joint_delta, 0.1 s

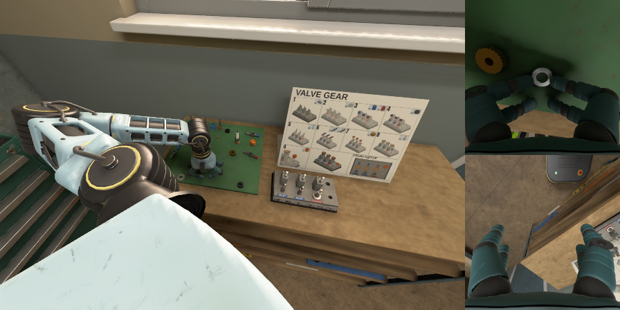R joints -6 135 23 118 -44 80 125, 375 -263 304, 0 0 -100, 0 100 0, 112, tips 19 -66 131, 19 66 131, -19 66 131, -19 -66 131. L joints 95 115 -124 134 -113 71 -13, 251 406 5, 0 0 -100, 81 -59 0, 19, tips 19 17 109, 19 -19 110, -19 -15 109, -19 15 109. Torso joints 689. Base. Head 51 50. Camera 99 59 565, 40 50 -77, 78 -63 0

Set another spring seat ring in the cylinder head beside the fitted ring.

L500502502500503502498496t500499498i500505497m500501498r500499498 B500500500
